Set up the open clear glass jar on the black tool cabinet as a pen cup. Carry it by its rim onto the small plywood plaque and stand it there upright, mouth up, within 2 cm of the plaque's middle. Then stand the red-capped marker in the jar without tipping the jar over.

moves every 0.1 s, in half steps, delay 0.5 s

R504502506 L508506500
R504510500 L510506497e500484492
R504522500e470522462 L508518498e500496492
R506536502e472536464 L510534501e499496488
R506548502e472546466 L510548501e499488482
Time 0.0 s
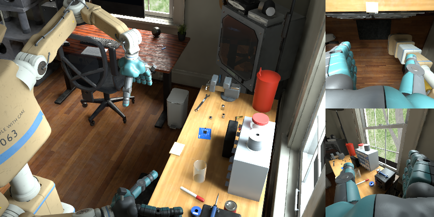C539 R498739422591508541541506409156t500404681i543593684m514593684r486593684l457593684e367761417 L465733569500600501466501406157t500597680i543407683m514407683r486407683l457407683e407656623

R506556500e470550466 L510554499e499502486
R504552500e470550464 L510550497e500524494
R504548498e470548464 L510546495e502548502
R504544498e472546464 L508544496e502548500
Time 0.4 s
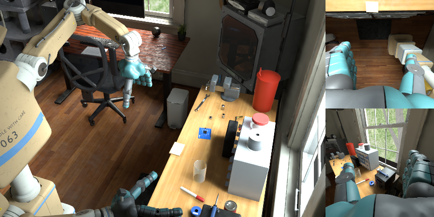C539 R498742422591508541541506409156t500404681i543593684m514593684r486593684l457593684e367763418 L465736568500600501466501406157t500597680i543407683m514407683r486407683l457407683e407658623

R504546500e472546464 L508546498e504542498
R504544500e472546466 L508544498e502530496
R504542500e474544464 L508540498e502518492
R504530500e476542463 L508530498e499496486
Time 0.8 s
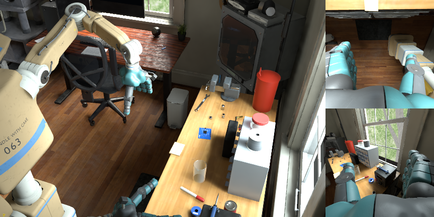C539 R498752422591507541541506409156t500404681i543593684m514593684r486593684l457593684e367772418 L465746569500600501466501406157t500597680i543407683m514407683r486407683l457407683e407665622

R504516500e476528465 L508516498e499482488
hold
hold
hold
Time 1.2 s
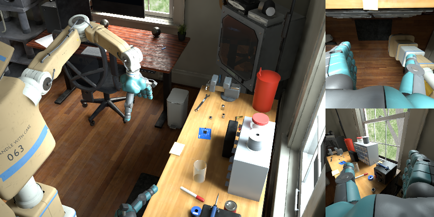C539 R498761422591507541541506409156t500404681i543593684m514593684r486593684l457593684e367781418 L465756568500600501466501406157t500597680i543407683m514407683r486407683l457407683e407680624

hold
L516510497492488502500t500498500i500502500m500502500r500502500l500502500e499464488
L528516494484476501500t500492500i500508500m500508500r500508500l500508500e498482494
L539524488476464501500t500488500i500512500m500512500r500512500l500512500e499458486
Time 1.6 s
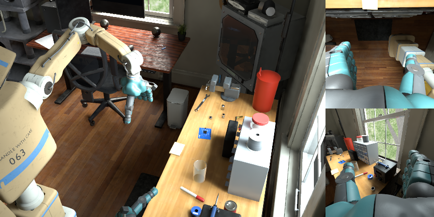C539 R498764422591507541541506409156t500404681i543593684m514593684r486593684l457593684e367786417 L466758568500600501466501406157t500597680i543407683m514407683r486407683l457407683e407683623

L547530487470456502500t500489500i500512500m500512500r500512500l500512500e497452486
L549532487470450504500t500490500i500511500m500511500r500511500l500511500e498480494
L551532485470450506500t500490500i500511500m500511500r500511500l500511500e496514506
L551530487470452506500t500490500i500511500m500511500r500511500l500511500e498512502
L551530489469452508500t500491499i500511500m500511500r500511500l500511500
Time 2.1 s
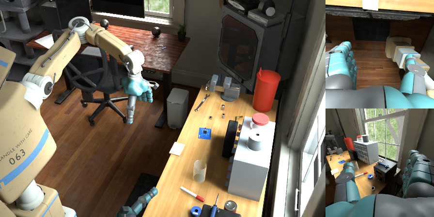C539 R498764422591507541541506409156t500404681i543593684m514593684r486593684l457593684e367786417 L467759568500600496475496403157t500594681i543410684m514410684r486410684l457410684e407683624

L551530491469452510500t500491499i500511500m500511500r500511500l500511500
L551530491469452512500t500491499i500511500m500511500r500511500l500511500
L551526491469454512500t500490500i500511500m500511500r500511500l500511500
L551526491469454512500t500489500i500511500m500511500r500511500l500511500
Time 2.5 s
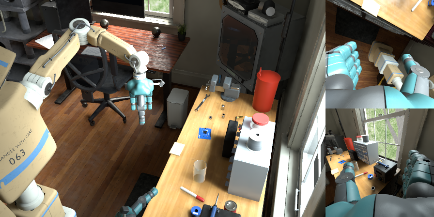C539 R498764422591507541541506409156t500404681i543593684m514593684r486593684l457593684e367786417 L473765566502596473511473404130t500581681i543425684m514425684r486425684l457425684e406687625

L548524493467454512500t500489500i500511500m500511500r500511500l500511500
L546522495467454512500t500489500i500511500m500511500r500511500l500511500
L544520496467454514500t500489500i500512500m500512500r500512500l500512500
L542520494467456516500t500489500i500512500m500512500r500512500l500512500
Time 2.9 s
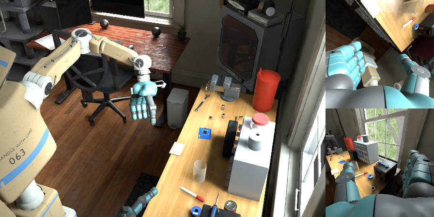C539 R498764422591507541541506409156t500404681i543593684m514593684r486593684l457593684e367786417 L480770564508588453547455424106t500570681i543438684m514438684r486438684l457438684e404701628

L542518496467458516500t500489500i500513500m500513500r500513500l500513500
L542516496465458516500t500488500i500513500m500513500r500513500l500513500
L542514496463458516500t500488500i500513500m500513500r500513500l500513500
L540512496463458518500t500488500i500512500m500512500r500512500l500512500
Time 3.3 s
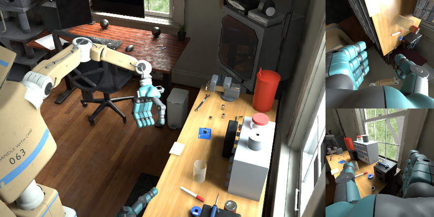C539 R498764422591507541541506409156t500404681i543593684m514593684r486593684l457593684e367786417 L487774561518575437574447458082t500559681i543452684m514452684r486452684l457452684e402713629

L538510496463460518500t500487499i500506499m500506499r500506499l500506499
L538508496463460518500t500487499i500504499m500504499r500504499l500504499
L538506498461462518500t500487500
L536504498459464518500t500498500
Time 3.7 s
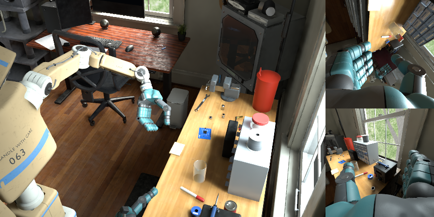C539 R498764422591507541541506409156t500404681i543593684m514593684r486593684l457593684e367786417 L493777559532561427588453499055t500548681i543467684m514467684r486467684l457467684e399723628

L536504500459464520500t500494498i500505499m500505499r500505499l500505499
L534504500459464520500t500496500i500501500m500501500r500501500l500501500
L534504500457466520500t500495499
L534502500457466520500t500489497i500502499m500502499r500502499l500502499
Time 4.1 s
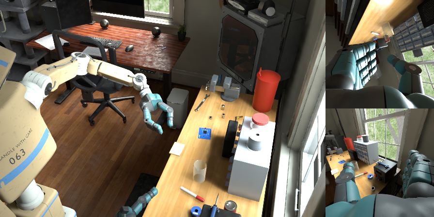C539 R498764422591507541541506409156t500404681i543593684m514593684r486593684l457593684e367786417 L499778557548545424588472539032t500535680i543477683m514477683r486477683l457477683e395732627

L536500500457468520500t500498501i500499501m500499501r500499501l500499501
L534502502455470520500t500498500i500501500m500501500r500501500l500501500
L534502502455470520500t500502502i500498501m500498501r500498501l500498501
L534502502455470522500
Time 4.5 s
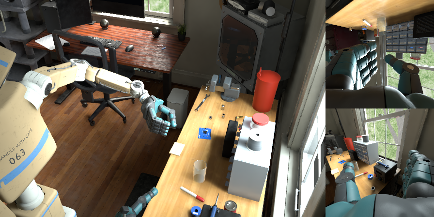C539 R498764422591507541541506409156t500404681i543593684m514593684r486593684l457593684e367786417 L505778556563530428575501566022t500528680i543480683m514480683r486480683l457480683e392741625

L534502502453470521500
L532502502453472519500
L532504500453474519500
L532508500453474519500
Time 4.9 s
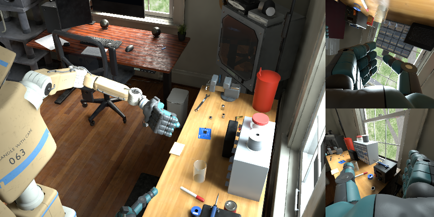C539 R498764422591507541541506409156t500404681i543593684m514593684r486593684l457593684e367786417 L511777556576518438554536576017t500523679i543480683m514480683r486480683l457480683e389749621

L532510500453474521500
L532508498453474521500
L530512496453476521500
L530514494453476521500
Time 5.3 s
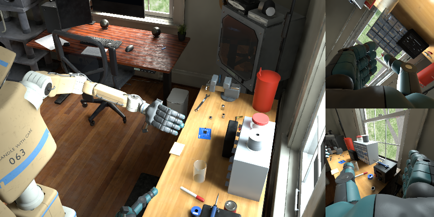C539 R498764422591507541541506409156t500404681i543593684m514593684r486593684l457593684e367786417 L517776557587511451529569566020t500525681i543479684m514479684r486479684l457479684e388756617

L530516494453476521500
L531516490453476521500
L529518488453478523500
L527520485453478525500
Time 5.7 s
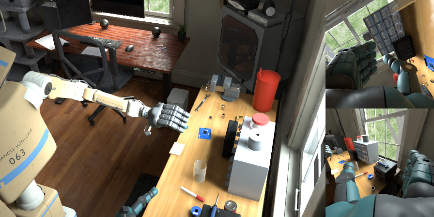C539 R498764422591507541541506409156t500404681i543593684m514593684r486593684l457593684e367786417 L523777558594510467504592540020t500525681i543479684m514479684r486479684l457479684e389764611

L527522481453478525500
L529522478453476525500
L530524474454476527500
L528526470456478530500
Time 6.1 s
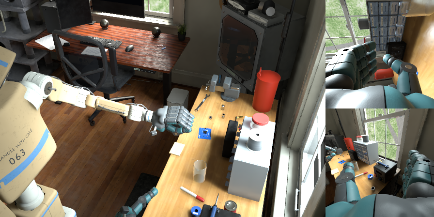C539 R498764422591507541541506409156t500404681i543593684m514593684r486593684l457593684e367786417 L529779556597515481485599503020t500525681i543479684m514479684r486479684l457479684e393770603

L526526465456478532500
L526524461458476532500
L524522457460476534500
L521520455462476536500
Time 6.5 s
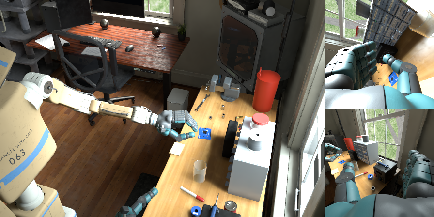C539 R498764422591507541541506409156t500404681i543593684m514593684r486593684l457593684e367786417 L534782553596528491471588463020t500525681i543479684m514479684r486479684l457479684e400774595

L519514453464476538500
L517510451466476540500
L513506449468474542500
L507500448471474544500
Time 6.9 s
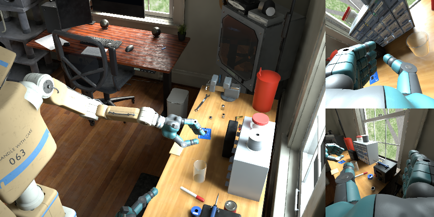C539 R498764422591507541541506409156t500404681i543593684m514593684r486593684l457593684e367786418 L538787546589546496464563431020t500525681i543479684m514479684r486479684l457479684e411775585

L503494450477476545500
L502494456480476543500
L508512470486484529500
L515532485495494516500
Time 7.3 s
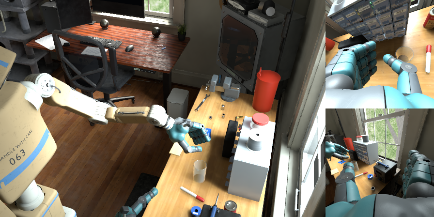C539 R498764422591507541541506409156t500404681i543593684m514593684r486593684l457593684e367786418 L541789535573568496468530410020t500525681i543479684m514479684r486479684l457479684e426771574

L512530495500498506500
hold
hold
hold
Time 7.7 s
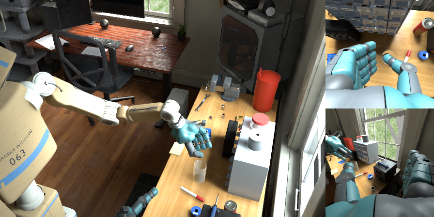C539 R498764422591507541541506409156t500404681i543593684m514593684r486593684l457593684e367786418 L541788525549587494483503402020t500525681i543479684m514479684r486479684l457479684e441761562

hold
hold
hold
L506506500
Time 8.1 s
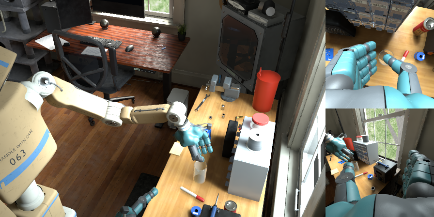C539 R498764422591507541541506409156t500404681i543593684m514593684r486593684l457593684e367786418 L542792522543590494487500401020t500525681i543479684m514479684r486479684l457479684e444758558

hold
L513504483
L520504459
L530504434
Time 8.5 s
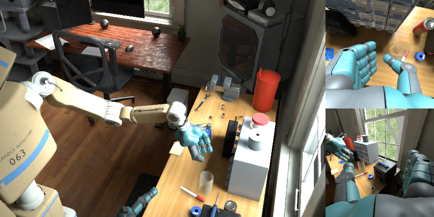C539 R498764422591507541541506409156t500404681i543593684m514593684r486593684l457593684e367786418 L542792523544590494486500401020t500525681i543479684m514479684r486479684l457479684e444759558

L534506422500500498500
L527524439
L514546473
L506552496
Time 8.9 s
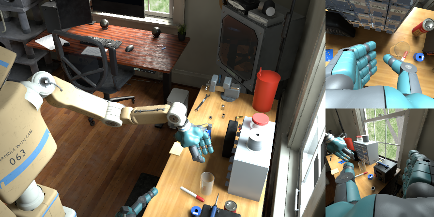C539 R498764422591507541541506409156t500404681i543593684m514593684r486593684l457593684e367786418 L543792520544590494486500401020t500525681i543479684m514479684r486479684l457479684e444758556

L506546502
L506538498
L504536498
L504526498
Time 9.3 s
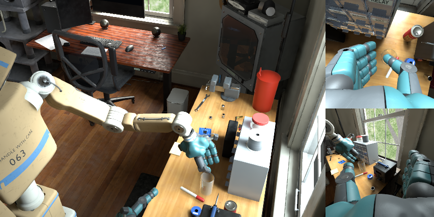C539 R498764421591507541541506409156t500404681i543593684m514593684r486593684l457593684e367786418 L548795507544590494487500401020t500525681i543479684m514479684r486479684l457479684e448754544

hold
hold
Lt500497500i500502500m500502500r500502500l500502500
Lt500494500i500505500m500505500r500505500l500505500
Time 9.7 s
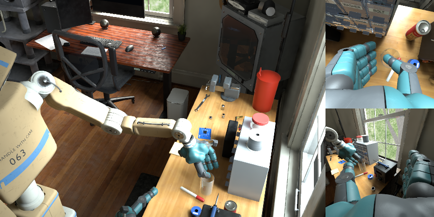C539 R498764422591507541541506409156t500404681i543593684m514593684r486593684l457593684e367786418 L548803507544589494487500401020t500525681i543479684m514479684r486479684l457479684e447757542

Li500505500m500505500r500505500l500505500
Lt500494500i500505500m500505500r500505500l500505500
Lt500494500i500505500m500505500r500505500l500505500
Lt500494500i500505500m500505500r500505500l500505500
Lt500494500i500505500m500505500r500505500l500505500
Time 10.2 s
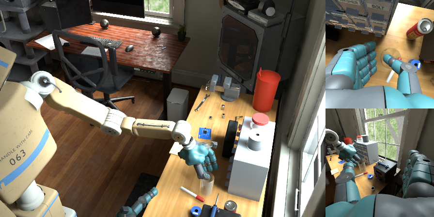C539 R498764422591507541541506409156t500404681i543593684m514593684r486593684l457593684e367786418 L548804506544589494487500401019t500524681i543479684m514479684r486479684l457479684e446757542

Lt500494500i500505500m500505500r500505500l500505500
Lt500495498i500502499m500502499r500502499l500502499
Lt500489495i500504498m500504498r500504498l500504498
Lt500482491i500507497m500507497r500507497l500507497
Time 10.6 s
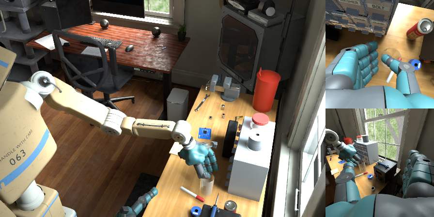C539 R498764422591507541541506409156t500404681i543593684m514593684r486593684l457593684e367786418 L548804506545589494487500401007t500518681i543485684m514485684r486485684l457485684e446757542

Lt500480489i500508496m500508496r500508496l500508496
Li500509496m500509496r500509496l500509496
L506504500t500481491i500508497l500508497
L506488500
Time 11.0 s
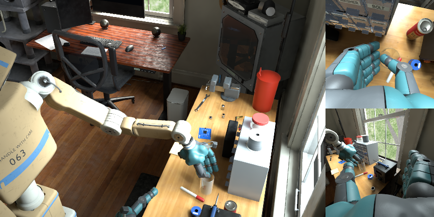C539 R498764422591507541541506409156t500404681i543593684m514593684r486593684l457593684e367786418 L548804506545589494487500401000t500514681i543490684m514490684r486490684l457490684e446757542

L504464502
L497446514500500500500
L488442533500496500500
L477460559500492502500
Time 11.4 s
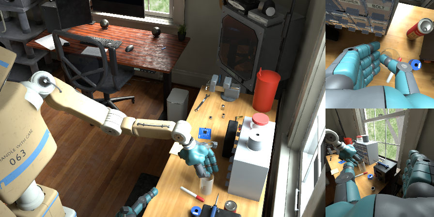C539 R498764422591507541541506409156t500404681i543593684m514593684r486593684l457593684e367786418 L548805506544589494487500401000t500511679i543491683m514491683r486491683l457491683e446757542

L467488580500490502500
L461508592502490502500
L461510594502490502500
L461508592502488504500
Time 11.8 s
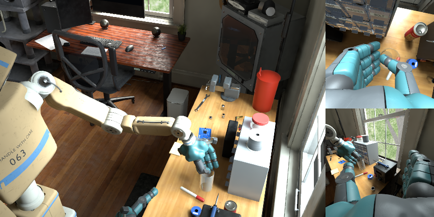C539 R498764422591507541541506409156t500404681i543593684m514593684r486593684l457593684e367786418 L547797508545589494487500401000t500511680i543491683m514491683r486491683l457491683e447757544

L461508590502488504500
L459510592500488502500
L459510592500488502500
L459510594502488504500
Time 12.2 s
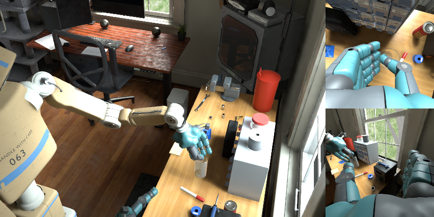C539 R498764422591507541541506409156t500404681i543593684m514593684r486593684l457593684e367786418 L539790523546589498494501400000t500511680i543491683m514491683r486491683l457491683e442761558

L461508592502488504500
L463514588502490502500
L465518582502490502500
L475528557
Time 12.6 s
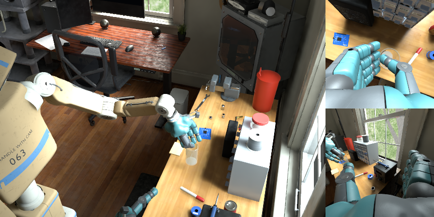C539 R498764422591507541541506409156t500404681i543593684m514593684r486593684l457593684e367786418 L530790543545589503503502400000t500511680i543491683m514491683r486491683l457491683e434763576

L490536528500498502500
L502530508
hold
hold
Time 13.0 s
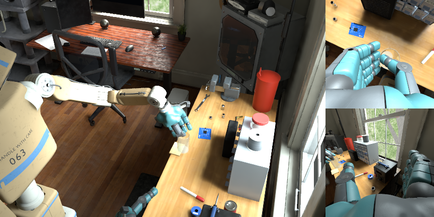C539 R498764422591507541541506409156t500404681i543593684m514593684r486593684l457593684e367786417 L520791563544589509512504401000t500511680i543491683m514491683r486491683l457491683e424759594

hold
hold
hold
L506506500
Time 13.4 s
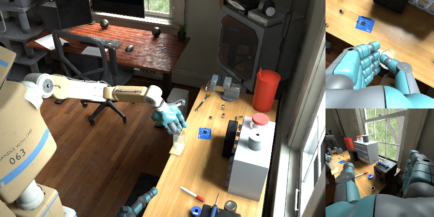C539 R498764422591507541541506409156t500404681i543593684m514593684r486593684l457593684e367786417 L516796570544589510515504401000t500511680i543491683m514491683r486491683l457491683e419758600

L510508501
L510510501
hold
hold
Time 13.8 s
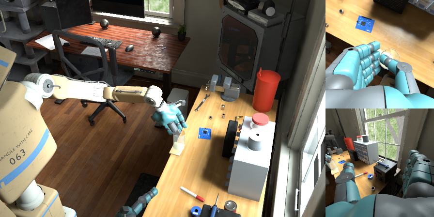C539 R498764422591507541541506409156t500404681i543593684m514593684r486593684l457593684e367786417 L516796571544589511515504401000t500511680i543491683m514491683r486491683l457491683e419758600

hold
L500514508
L493524512502500500500
L493530512
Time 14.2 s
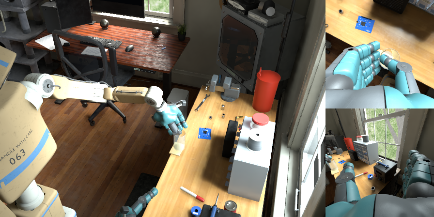C539 R498764422591507541541506409156t500404681i543593684m514593684r486593684l457593684e367786417 L516797571543589511515504401000t500511680i543491683m514491683r486491683l457491683e419758600

L495528510
L500524506
L504520502502500500500t500486494i500506498m500507498r500507498l500506498
Lt500495498i500502499m500502499r500502499l500502499
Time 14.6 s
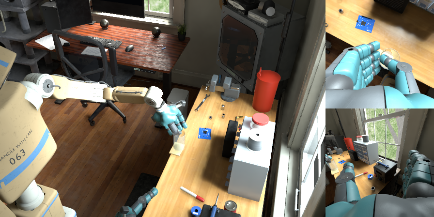C539 R498764422591507541541506409156t500404681i543593684m514593684r486593684l457593684e367786417 L516798572543589511515505401000t500511680i543491683m514491683r486491683l457491683e419759600

L504514502t500501500i500499500m500499500r500499500l500499500
Lt500501500i500499500m500499500r500499500l500499500
Lt500502500i500498500m500498500r500498500l500498500
Lt500502500i500498500m500498500r500497500l500498500
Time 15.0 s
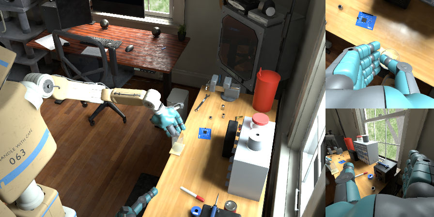C539 R498764422591507541541506409156t500404681i543593684m514593684r486593684l457593684e367786417 L514802573544589512515505401000t500511680i543491683m514491683r486491683l457491683e416760601

L504508502500500502500t500506500i500494500m500494500r500494500l500494500
Lt500507500
L504506500t500508500i500496500m500496500r500496500l500496500
Lt500505500
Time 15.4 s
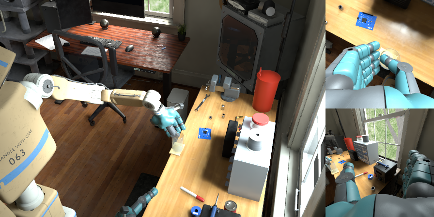C539 R498764422591507541541506409156t500404681i543593684m514593684r486593684l457593684e367786417 L514803573544589512516506401000t500513680i543489683m514489683r486489683l457489683e416761600

L504506500t500502500i500499500m500499500r500499500l500499500
Lt500501500
hold
hold
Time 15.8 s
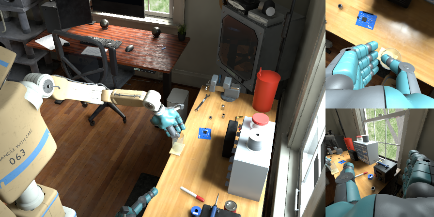C539 R498764422591507541541506409156t500404681i543593684m514593684r486593684l457593684e367786417 L514804573544589513516506401009t500519680i543484683m514484683r486484683l457484683e416761600

L504484500
L504462500
L506444496498500500500t500499500
L509438486496500498500t500503500i500496500m500496500r500496500l500496500
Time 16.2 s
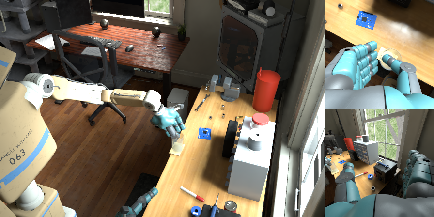C539 R498764422591507541541506409156t500404681i543593684m514593684r486593684l457593684e367786417 L514804573544589512516506401013t500522680i543483683m514483683r486483683l457483683e415761600

L516444457488498493500t500508500i500491500m500491500r500491500l500491500
L524460425480496491500t500512500i500488500m500488500r500488500l500488500
L529476407477494489500
L529488403473494488500
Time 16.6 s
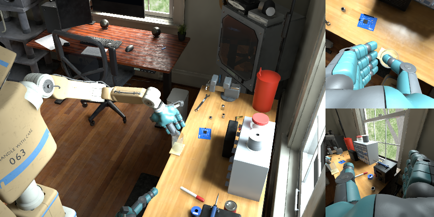C539 R498764422591507541541506409156t500404681i543593684m514593684r486593684l457593684e367786417 L514797573544589513516506401013t500522680i543483683m514483683r486483683l457483683e416759601

L530500401470492492500t500503500
L529506403468488496500
L529514403468486498500
L530522401468486502500
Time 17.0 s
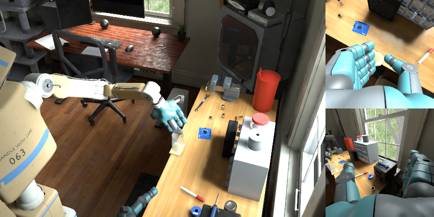C539 R498764422591507541541506409156t500404681i543593684m514593684r486593684l457593684e367786417 L517785561549587505519495402030t500529680i543473683m514473683r486473683l457473683e421755601

L529530403470486506500
L527536403471484510500
L527542407473484515500
L529548407475484519500
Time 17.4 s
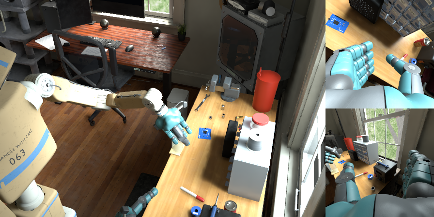C539 R498764422591507541541506409156t500404681i543593684m514593684r486593684l457593684e367786418 L523785539554583490527472408037t500533680i543470683m514470683r486470683l457470683e425762589

L529554411479482523500
L527558413485482525500
L525560417489482525500
L522560425491484526500
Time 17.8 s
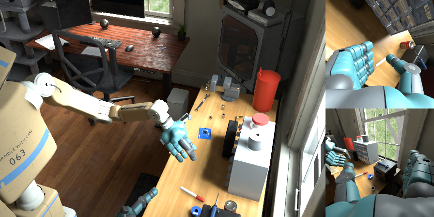C539 R498764422591507541541506409156t500404681i543593684m514593684r486593684l457593684e367786418 L528791517551583478540454421037t500533680i543470683m514470683r486470683l457470683e430768572

L517556451493490518500
L509550478498496508500
L504532496500498502500
L504516502
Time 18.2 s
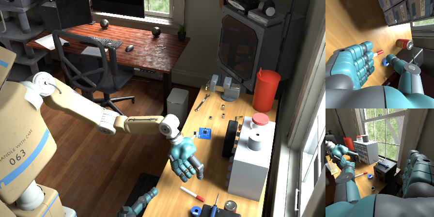C539 R498764422591507541540506409156t500404681i543593684m514593684r486593684l457593684e367786418 L534802498540587472559452435037t500533680i543470683m514470683r486470683l457470683e437767553

R504504502
L504508500
L506510498
L508520496
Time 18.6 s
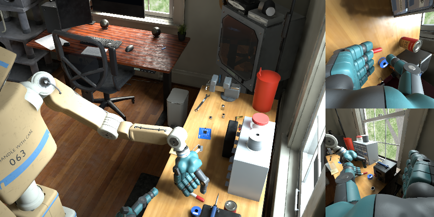C539 R498764421591507541541506409156t500404681i543593684m514593684r486593684l457593684e367786418 L536812489533590471568457441037t500533680i543470683m514470683r486470683l457470683e442762541

L508532494
L506536494
L506534494
L506530498
